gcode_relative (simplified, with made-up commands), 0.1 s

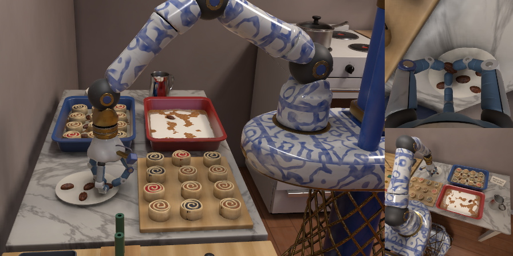R 590 96 11, 0 0 -100, 97 24 0, 19, tips 0 -18 132, 15 8 132, -15 8 132. Base. Camera 539 1087 631, -14 -90 -41, -99 14 5

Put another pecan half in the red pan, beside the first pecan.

G91 G1 X0.4 Y-1.0 Z14.9 A0.0 B0.0 C0.0 S4.3
